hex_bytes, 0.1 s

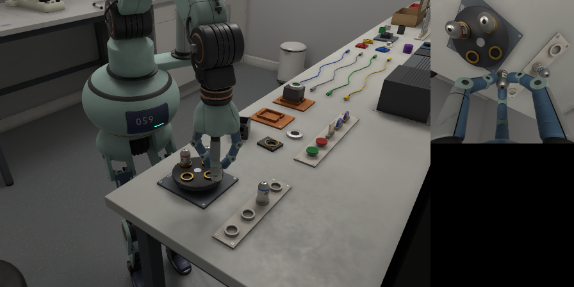R 4 433 614, 0 100 -1, 84 0 -54, 19, tips 0 -17 145, 16 9 146, -15 9 146. Base. Camera 529, 0 53 85, 100 0 0

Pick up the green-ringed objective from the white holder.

8467BC8037F27F770CF7C800800800800800800800800800800800800
